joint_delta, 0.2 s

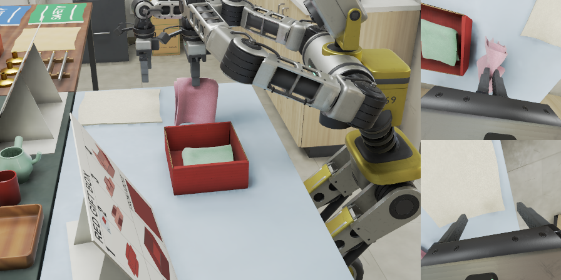R joints 105 38 -102 52 -79 95 -164, 572 -339 83, 0 0 -100, -4 -100 0, 110. L joints 112 3 -87 74 -69 100 -101, 424 -48 166, -1 0 -100, 10 -100 0, 9. Torso joints 231. Base. Camera 467 1355 739, -5 -88 -48, -100 6 -1

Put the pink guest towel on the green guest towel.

L500508500509500500501498 B500500500
